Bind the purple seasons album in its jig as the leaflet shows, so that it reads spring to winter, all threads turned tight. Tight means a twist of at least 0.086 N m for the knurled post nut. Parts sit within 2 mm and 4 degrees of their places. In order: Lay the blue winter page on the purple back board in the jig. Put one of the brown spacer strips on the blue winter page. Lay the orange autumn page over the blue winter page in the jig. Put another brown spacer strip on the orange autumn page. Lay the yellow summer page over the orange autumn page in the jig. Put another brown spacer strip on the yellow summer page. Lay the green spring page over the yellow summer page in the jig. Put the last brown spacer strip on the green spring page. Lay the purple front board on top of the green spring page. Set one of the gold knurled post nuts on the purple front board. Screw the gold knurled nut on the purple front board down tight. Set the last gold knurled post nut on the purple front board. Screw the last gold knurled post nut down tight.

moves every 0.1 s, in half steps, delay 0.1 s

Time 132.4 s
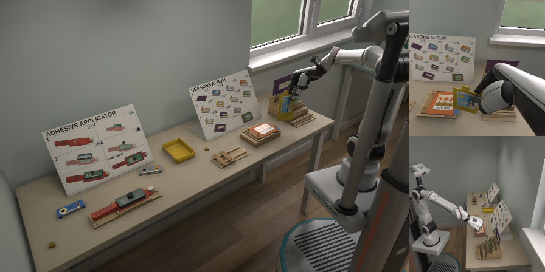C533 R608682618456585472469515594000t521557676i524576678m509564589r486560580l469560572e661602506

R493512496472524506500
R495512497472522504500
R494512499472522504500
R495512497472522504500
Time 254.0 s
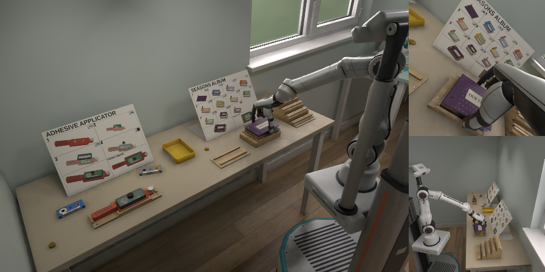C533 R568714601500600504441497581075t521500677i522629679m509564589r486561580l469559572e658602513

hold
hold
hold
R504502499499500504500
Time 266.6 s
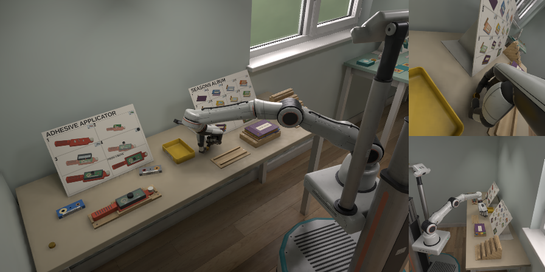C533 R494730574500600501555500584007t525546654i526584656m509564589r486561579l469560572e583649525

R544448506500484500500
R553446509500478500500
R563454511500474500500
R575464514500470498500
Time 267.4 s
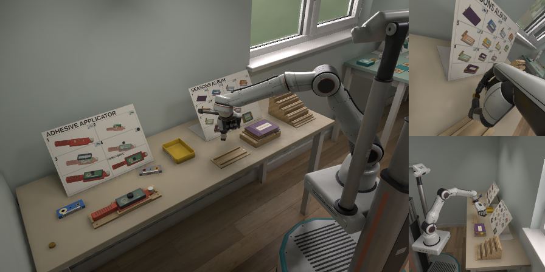C533 R522715579500600500517500599007t525546654i526584656m509564589r486561579l469560572e619613521

R589486515500466498500
R587492515500464500500
R588496517500466500500
R588500517502466499500
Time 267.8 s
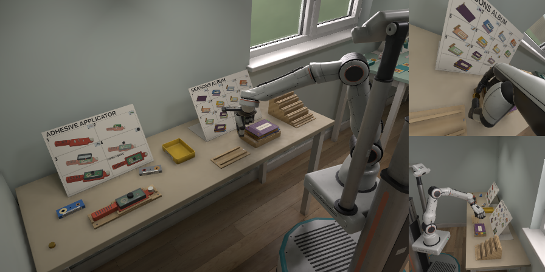C533 R541713583500600499489501599007t525546654i526584656m509564589r486561579l469560572e641604518

R585502516502466499500
R581502515500468500500
R571502513500474500500
R555500509500480500500
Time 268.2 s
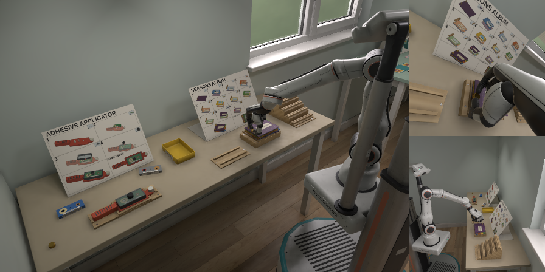C533 R559714586500600500465500594007t525546654i526584656m509564589r486561579l469560572e657602512

R535500506500486500500
R519500505
R510500502500498498500
hold
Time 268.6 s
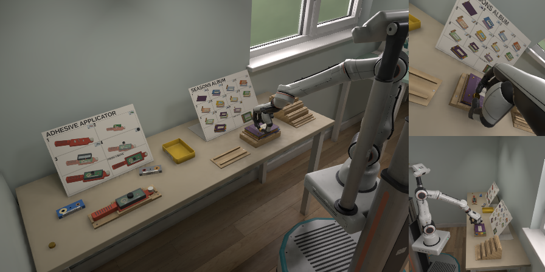C533 R565714587500600500456500590007t525546654i526584656m509564589r486561579l469560572e661602510

hold
R502498500
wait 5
R500498498
R497500495
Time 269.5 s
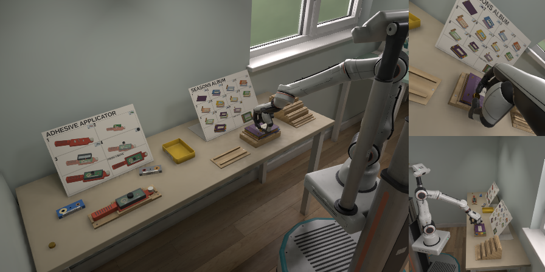C533 R565714587501600500456500590007t525546654i526584656m509564589r486561579l469560572e661602510

R493500494500500502500
R491500494
R491498494
R491500494
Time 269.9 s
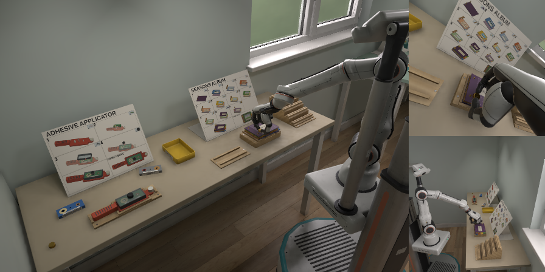C533 R563714586500600500456500590007t525546654i526584656m509564589r486561579l469560572e660602510

R491500494
R493500494
R495500497
R495502497
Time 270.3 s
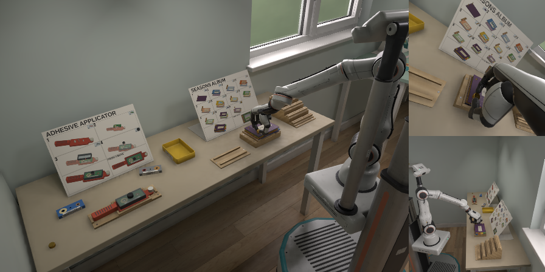C533 R561715585500600500456500590007t525546654i526584656m509564589r486561579l469560572e659602511

R497504497
R500504500
R502504500
R502504500
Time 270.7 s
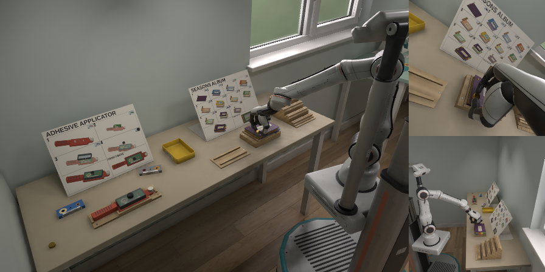C533 R561716585500600500456500590007t525546654i526584656m509564589r486561579l469560572e658602512

R502504500
hold
R502504499
hold
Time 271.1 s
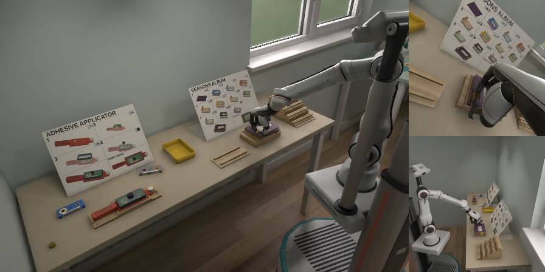C533 R561716585500600500456500590007t525546654i526584656m509564589r486561579l469560572e658602512

R502504500
R502498500
hold
hold
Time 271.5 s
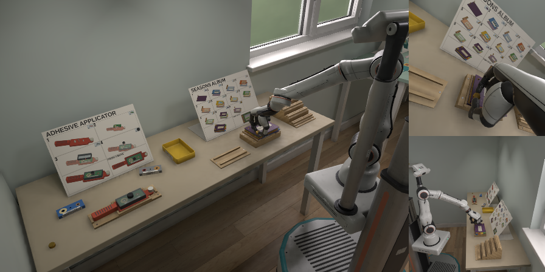C533 R561716585500600500456500590007t525546654i526584656m509564589r486561579l469560572e658602512

hold
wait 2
R504500501
R504502501500502502500
hold
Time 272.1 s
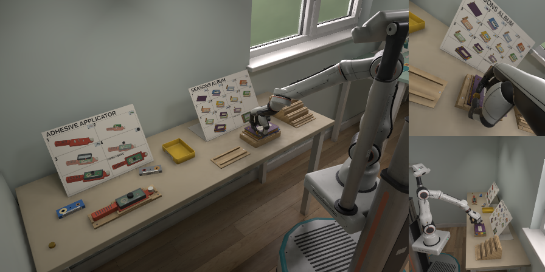C533 R561716585500600500456500590007t525546654i526584656m509564589r486561579l469560572e658602512

R502502499500500500500
R502502499
hold
hold
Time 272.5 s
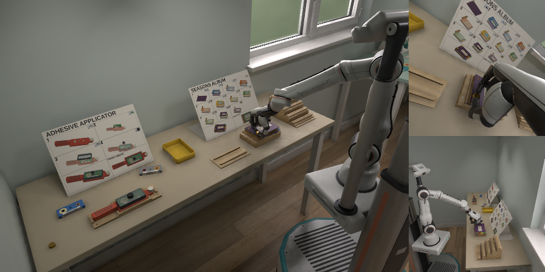C533 R561717585500600500457500590006t525546654i526584656m509564589r486561579l469560572e658602512

R502502499500530500500t500504499i500495498
R504502499500564500500
R502500499500584500500i501494498
R502500499500592498500
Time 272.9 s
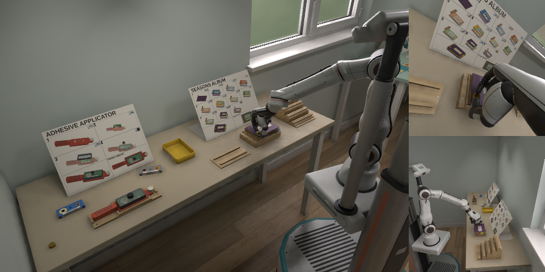C533 R561717585499600499486500599006t525547654i525584656m509564589r486561579l469560572e651602515

R502502499500598498500
R503502497499602498500
R501502496497606497500
R501502496497608497500
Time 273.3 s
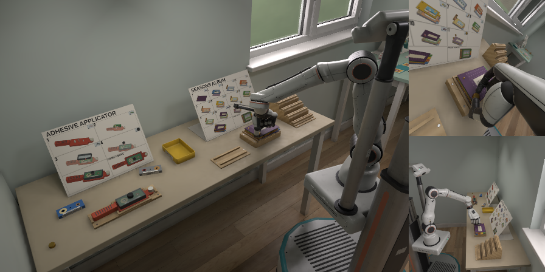C533 R561717584498600500558501582006t525546654i526584657m509564589r486561579l469560572e631607522

R501502496497610497500
R501502496497612497500
R499502496497610497500
R499502498498610500500
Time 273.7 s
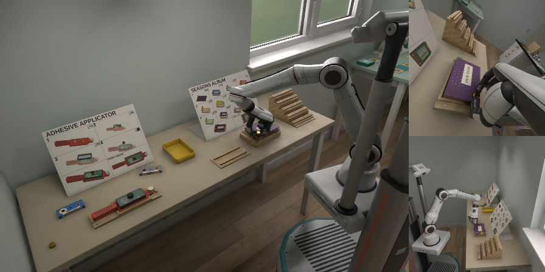C533 R561717584499600501599500512006t525546654i526583657m509564589r486561579l469560572e615618533

R499502498498610501500
R500502498496610501500
R500502500496604501500
R500500500498596501500i500496498
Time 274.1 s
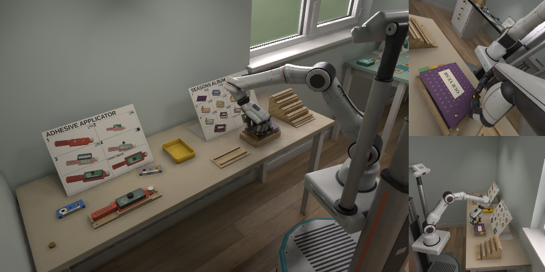C533 R561717584500600501576500435007t525546654i526583656m509564589r486561579l469560572e613623545

R500500500498570501500t500502500i500498499
Rt500499500i501500500
R502502499i500501500
R504502501t500498500i500502500
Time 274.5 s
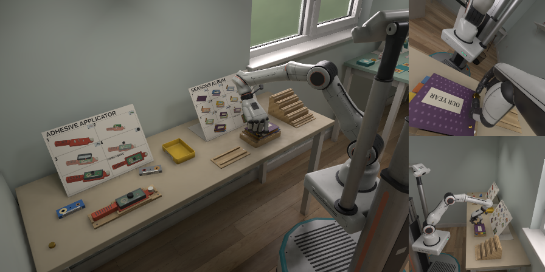C533 R560717584501600500544500410007t525545654i526584657m509564589r486561579l469560572e616623547

R504502501500480502500t500497500i499503500
R504500501500452502500t500496500i500503500
R502500499502424500500t500496500i500504500
R504500499502404500500t500499500i500502500
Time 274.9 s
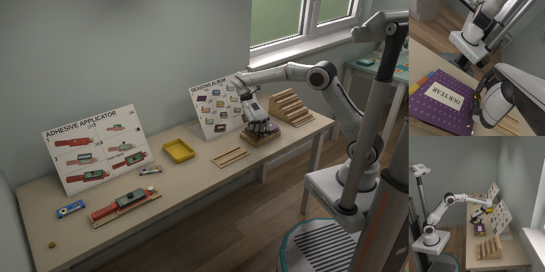C533 R561718584499600499565500424013t524542654i525587656m509564589r486561579l469560572e614623545

R504498499502392499500t500501501i499503500m500499505r500497503l501498503
R504498501502390499500i499503500
R502498500502390499500r500499502
R501498502504390499500i500502501r500501502l500500502
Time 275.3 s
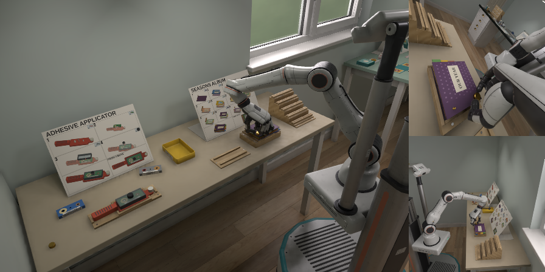C533 R561718584499600499600501494014t524542655i525590656m509563593r486559582l469558575e615618534

R502496500504390499500
R502496500504388501500r500500501
R501498502502388500500
R501498502502390500500
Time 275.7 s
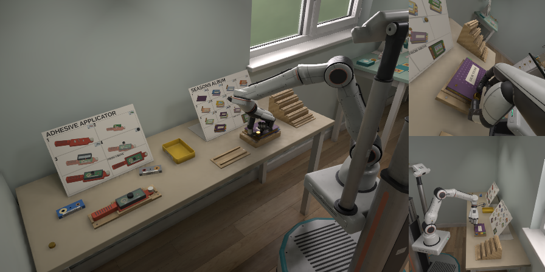C533 R561718585500600499571501570014t524542655i525591656m509563594r486559584l469558576e630608522

R500498500503394503500
R500498500503396503500
R502498500501404502500t500505500i500496501m500499512r500498510l501498508
R502498499501416504500
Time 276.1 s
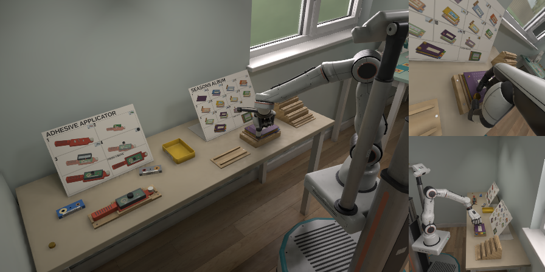C533 R561718585501600499499501600014t524542655i525591656m509563594r486559584l469558577e650602515

R500498498501428504500t500499500i500495500
R502498500501454502500t499498500i500495500
Ri500495500
Ri501495500
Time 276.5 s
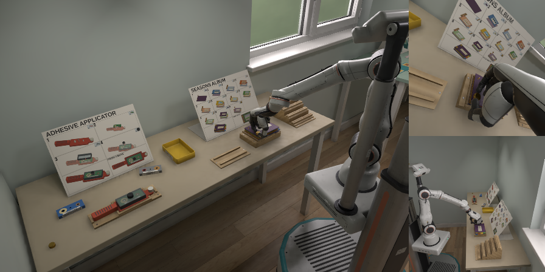C533 R561718585501600500457501590010t524542655i525585657m509561605r486557594l470556584e657602512

R502498499500506502500t500502500i500499500
R502498499500528502500t500504499i500498499m500500499r500500499l501500499
R502500499500556502500t501506498i501496498m500500495r500500496l501500496
R502500500500578500500i501495497
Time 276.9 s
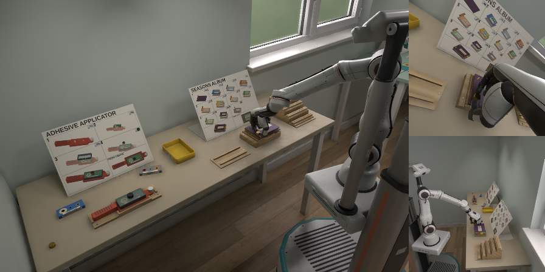C533 R561718585499600499470500596008t524544655i525584657m509562605r486557593l470556584e654602513

R502500500500592498500t501506498i501494497m500500495r500500496l501501496
R502500499500598498500m500500495r500500496l501501496
R502500499499602498500r500500496
R502500499497604497500m500500496r500501496l500501497
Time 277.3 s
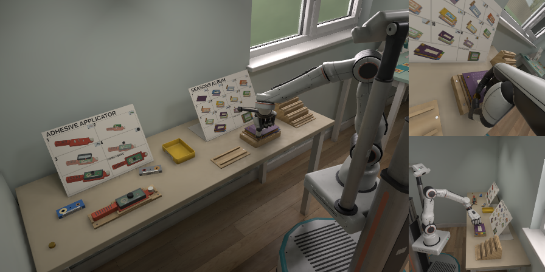C533 R561718585498600501539500592007t524545655i526583656m509562598r486557587l470557578e636605520

R501500496497606497500m500500496r500501496l500501497
R501500496497608497500
R501500496497612497500m500500496r499501496l500501497
R500500498497610497500
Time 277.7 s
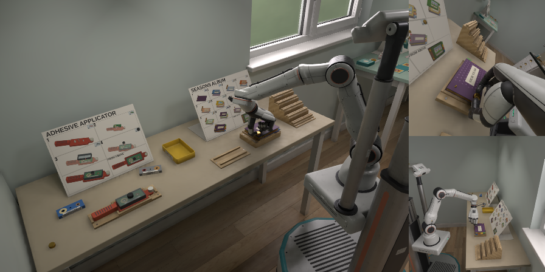C533 R561717584499600501594501535006t524545655i525583656m509562593r486558583l470558575e618615530

R499502498496610499500m500501497r499501497l500501498
R499502498496610501500m500502498r500502498l500501499
R499500498498610501500
R499500498498604501500
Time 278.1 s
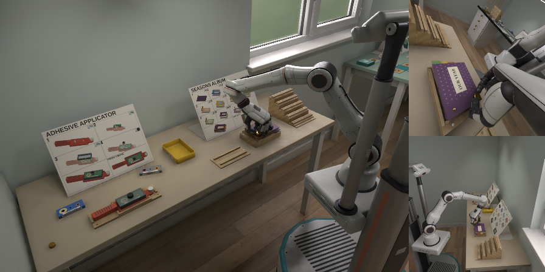C533 R561718584500600501588500453007t525546654i525584656m509563589r486559580l469560573e612623542

R500500500498598501500
R500498500497572503500t500502499i501497499
R500498500497532503500t499500500i500500501
Rt500499500i500501500
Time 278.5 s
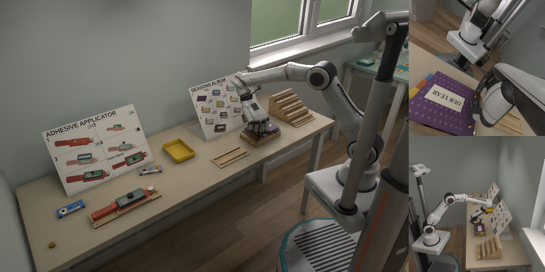C533 R561718584501600501544500410007t525545654i526584657m509564589r486560580l469560572e616623548

Rt500498500i499502500
Rt500498500i499502499
Rt500497500i500503500
Rt500496500i500504499
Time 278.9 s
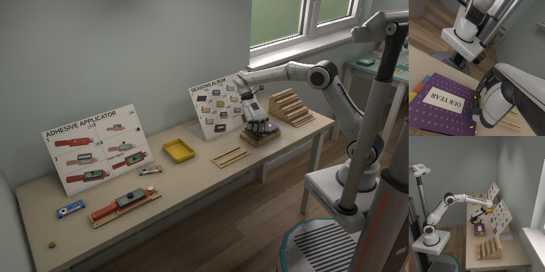C533 R560718584500600500544500410012t525543654i525587656m509564589r486560580l469560572e616623548

R502498499500482502500t500498500i499504500m500499503r500499502l500499502
R504498499500454502500t500501500i499503500m500499508r500496504l499500504
R504498499502426500500m500498510r500498508l500498505
R502500499502404499500m500499510r500499506l502497508
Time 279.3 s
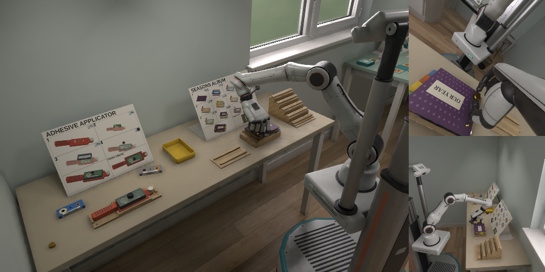C533 R561718584499600499569501428014t525542654i524591656m509562597r486557584l468559576e614623545

R502500499502392499500m500500508r500500504l502496505
R504498499502388499500r500500503l501498504
R504498501502388499500r500500503l500500503
R502498500504390499500r500500503
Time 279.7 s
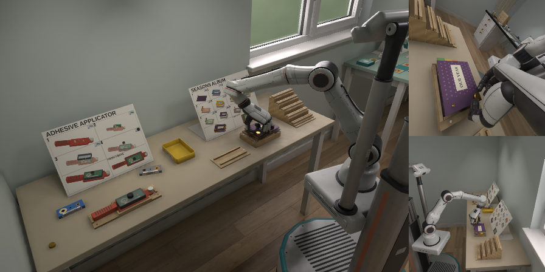C533 R561718584499600499600501503013t525542654i524591656m509562604r486557590l470555583e615618534

R502498500504390499500r500500503
R502498500504390499500
R501498502502390499500
R501498502502388500500
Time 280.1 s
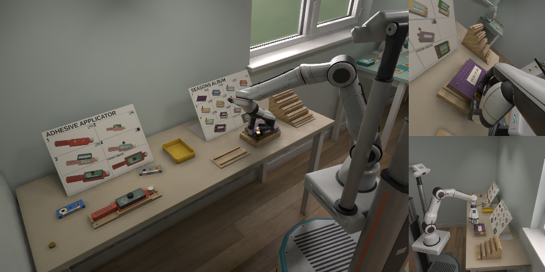C533 R561718585500600499565501576013t525542654i525591656m509562604r486557593l469556584e630608523

R502498500501392502500i500500501
R502498499503400503500
R500498500503406503500i501497500m499500501r500500501l501499501
R500498498501414502500i501495500
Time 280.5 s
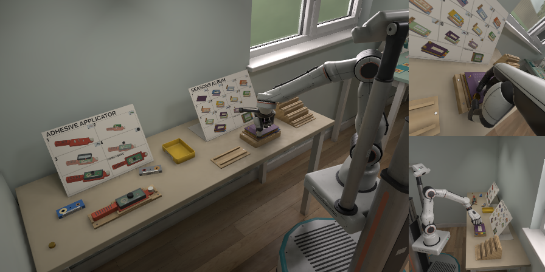C533 R561718585501600499493501600013t525542654i525590657m509562605r486557593l470556584e649602515

R502498499501424502500
R502498500501450504500i500495500
R502498500501480504500i500495500
R502498500t500499500i500495500
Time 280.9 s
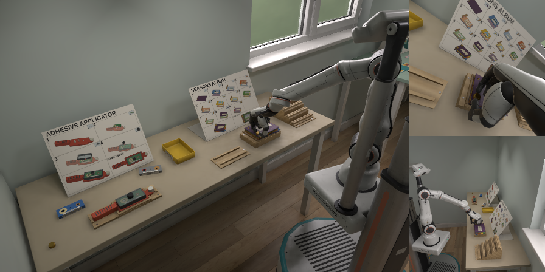C533 R560718585500600500456500590010t525542654i526585657m508562605r486557593l470555585e657602512

R502498500500502502500t500501500i499500500
R502498499500524500500t500503499i500498498m500500499r500500499l500501498
R504498499500552500500m500500496r500500496l500500496
R502500499500574500500m500500495
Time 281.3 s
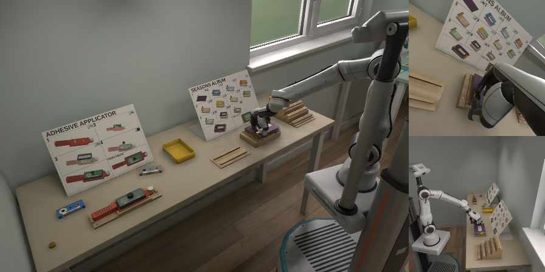C533 R561717585499600499474500597008t525544654i525584656m509562604r486557592l470556583e655602513

R502500499500588500500t500502500m500500495r500500496l501501496
R502500499500596498500t500503499i500498499m500500496r500500496l501501496
R502502499499602498500i501497499m500500496r500500496
R500502498497604497500i500498500m500500496r499501496l500501497
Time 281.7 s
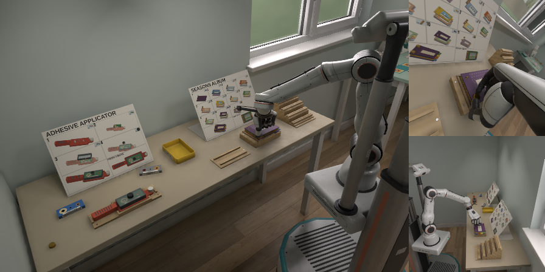C533 R561717585498600500544501590007t524544654i526583655m509562598r487557587l470556578e638605519

R500502498497606497500t501504500i500497500m500500496l500501497
R501504496497610495500i500496499m500501497r499502498l500501498
R501504496497610497500t501505499i501495498m500501497r500502498l500501498
R501504496496610499500t501506499i501494498m500501497r500502498l500501498
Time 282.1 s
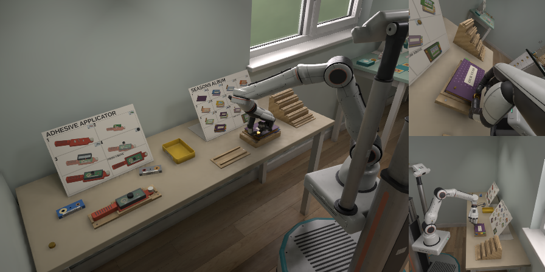C533 R561717584499600501596501529006t524546654i525583657m509563593r486558583l469558575e619614529

R500504498496610499500m500501497r500501497l500501498
R500504498496610499500t501505498r500501497l500501498
R499506498496610499500
R499504498496608501500m500500499r499502498
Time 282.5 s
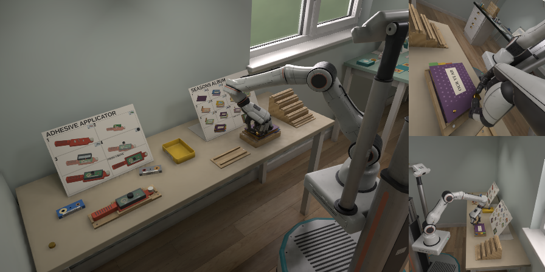C533 R561717584501600501585500448007t525546654i525583657m509564590r486560580l469559573e612623542

R500504500498598501500
R500502500498580501500t500503499i501496498r500501500
R500502500497542503500t500501500i500499500r501499500
R502502500499498504500t500499500i500501500m500500501
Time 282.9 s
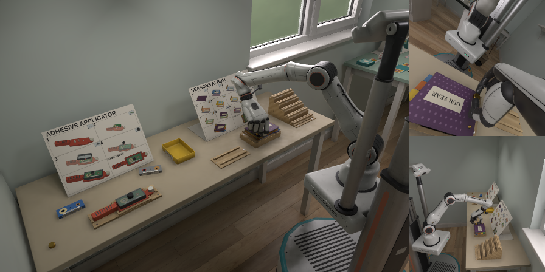C533 R561717584501600500544500410007t525546654i526584657m509564589r486561580l469559573e616623548

R502502499499460504500t500498500i500502500r500499500
R502502499500430502500t500497500i500502500
R502502499500406500500t500497500i500503500
R504500499502394500500t500496500i499504500
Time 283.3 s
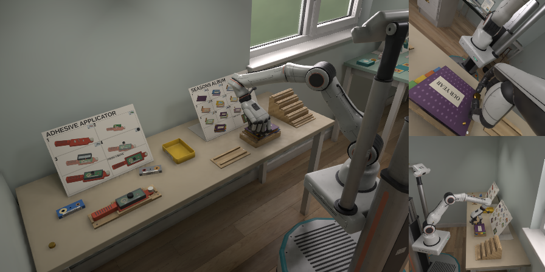C533 R561718584499600499580500440011t525543654i525586657m509564590r486560580l469559573e613623543

R504500501502390499500t500498500i499504500
R504498501502390499500t500500501i499504500
R502498500502388499500t500501500
R502498500502388499500
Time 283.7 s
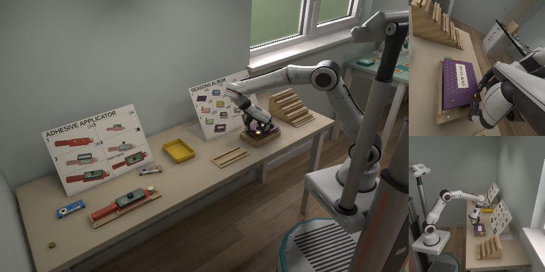C533 R561718584499600499598501519015t525542654i525591656m509564590r486560580l469559573e617616531

R502498500502388499500
R502498500504388501500i500500501
R500498502504388501500i500499501
R500498500502392500500
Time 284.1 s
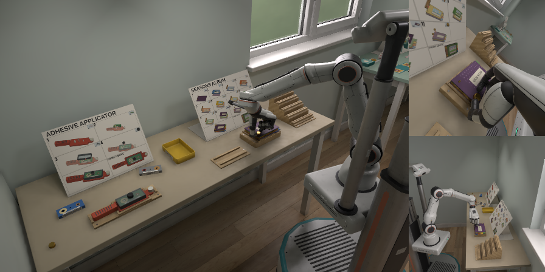C533 R561718585500600499551501586014t525542654i525591657m509564590r486560580l469559572e634606521

R500498500501398502500
R502498499501404502500t499503501i500497500m500498515r500497514l501496512
R502498499501412502500t499505501i500495500
R500498498501422504500t500501501i501495500
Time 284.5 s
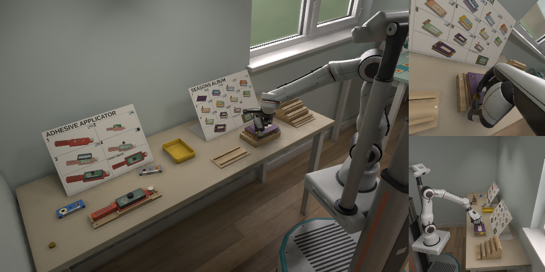C533 R561718585501600499481501598009t524544655i525587657m509561602r486556591l470555582e652602514

R502498500501442504500t500498500i501495500
R504498501501474502500i501495500
Rt500501499i500499499
Rt500504499i500498498m500500498r500501498l501500498
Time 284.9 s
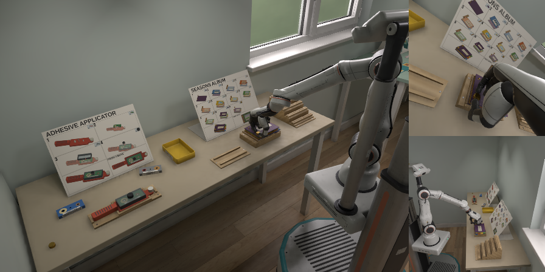C533 R561718585501600500456500590009t525543655i526584657m509562605r486557594l469555584e657602512

R502498500500500502500t500506498i500496497m500500495r500500496l501501496
Rr500500496
R502498500t501506498i501495498m500500495r500500496l501501496
R502500500500516500500t501507498i501494498m500500496r500500496l501501497
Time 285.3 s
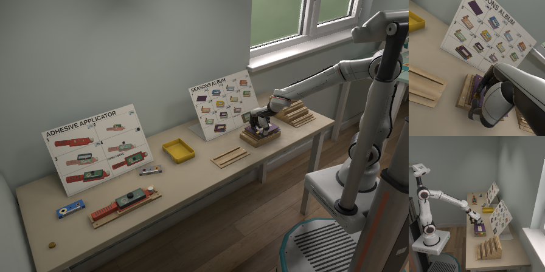C533 R560718585500600500456500590007t525545654i526583656m509562600r486557589l470556580e657602512

R502498499500546500500m500500496r500500496l501501497
R502498499500572500500m500500496r499501496l500501497
R502500499500588500500i501493497m500500496r499501496l500501497
R502500499500596498500m500500496r500501496l500501497
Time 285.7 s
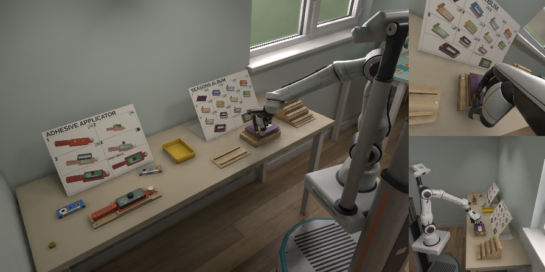C533 R561717585499600500503500600006t525546654i525583657m509562594r486558584l470558576e649603515

R502502499499600498500m500501496r500501496l500501497
R502502499499604498500
R503502497497608497500m500502498r499502498l500501498
R501502496497610497500
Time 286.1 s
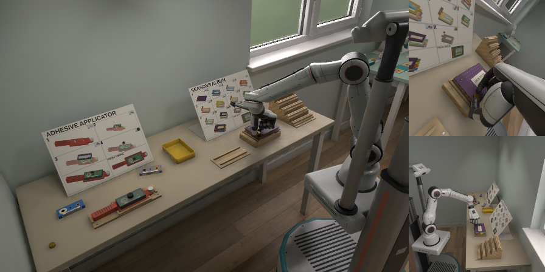C533 R561717585498600501573501568007t525545654i525583657m509563590r486559580l469559573e628609523

R501502496497610497500
R501502496496610499500m500500499r500502499
R500502498496610499500
R499500498496610499500
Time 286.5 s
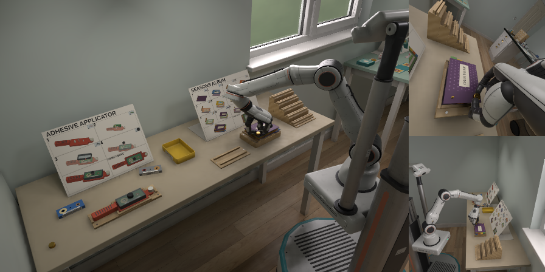C533 R561717584500600501600501491007t525545654i525583657m509564589r486561579l469559572e614619535

R499500498496608499500
R499500498498608501500
R499500498498602501500
R500500500497586503500t500504499i501495498
